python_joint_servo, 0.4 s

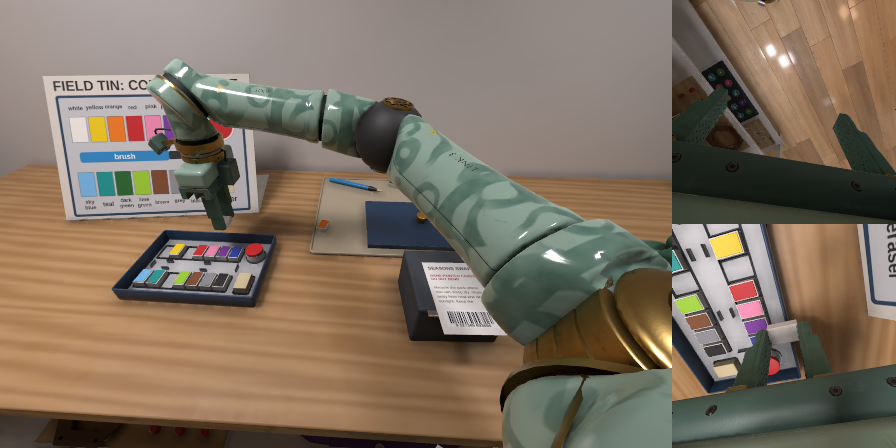R joints 116 30 -88 69 -127 120 -41, 658 -215 66, 0 0 -100, 64 -77 0, 29. L joints 149 82 -102 144 163 -128 110, 338 308 105, -2 0 -100, 0 100 0, 110. Torso joints 145. Base. Head -46 37. Camera 221 -63 368, 55 -57 -61, -72 -69 0
right.servo_j([2.029, 0.524, -1.544, 1.200, -2.213, 2.095, -0.721])
right.gripper.move(0.029)
left.servo_j([2.606, 1.430, -1.782, 2.506, 2.846, -2.238, 1.920])
left.gripper.move(0.110)
torso.move(0.145)
base.move(0.000, 0.000, 0.000)
head.move(-0.807, 0.654)

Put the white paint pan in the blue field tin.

right.servo_j([2.017, 0.147, -1.570, 0.689, -2.195, 2.047, -0.831])
right.gripper.move(0.000)
left.servo_j([2.606, 1.432, -1.782, 2.506, 2.846, -2.238, 1.919])
